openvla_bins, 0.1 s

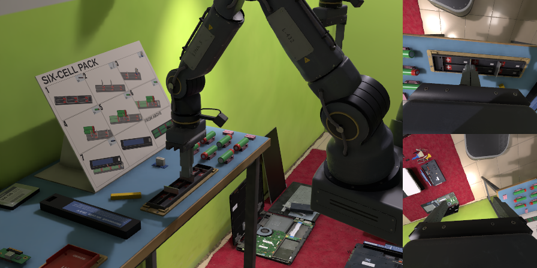R 357 -242 1658, 0 93 37, -70 27 -67, 110. L -34 89 1393, 0 93 37, -48 33 -81, 1. Base. Camera 637, 0 -93 -37

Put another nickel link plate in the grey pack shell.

128 128 128 128 128 128 255 128 130 128 128 128 128 0 128 128 128
